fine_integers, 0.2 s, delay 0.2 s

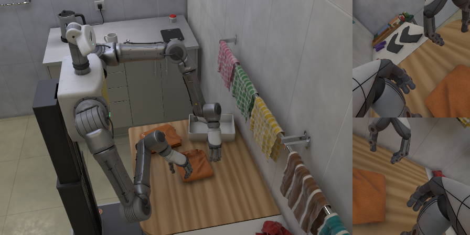R 425 -151 123, 0 0 -100, 91 -42 0, 50, tips 13 18 134, 25 83 135, 7 83 135, -11 84 132. L 604 -71 124, 0 1 -100, 9 100 1, 50, tips 13 -18 134, 25 -84 135, 6 -84 135, -12 -84 132. Base. Camera 240 -1277 1400, 12 76 -63, 98 -18 -3
42457,-15085,12283,26509,16846,-5,4958,1318,1757,13383,2500,8326,13522,674,8344,13527,-1136,8420,13152,60427,-7053,12387,1355,31362,111,4953,1322,-1794,13399,2474,-8361,13529,622,-8371,13546,-1155,-8449,13152,0,0,0

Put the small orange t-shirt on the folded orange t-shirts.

43367,-14443,11756,27625,14899,-74,4508,1371,1981,13431,2437,8182,13523,673,8130,13527,-1136,8129,13152,60179,-7585,11850,1954,31328,40,4256,1322,-2140,13398,2472,-8025,13531,622,-8128,13546,-1155,-8155,13152,0,0,0
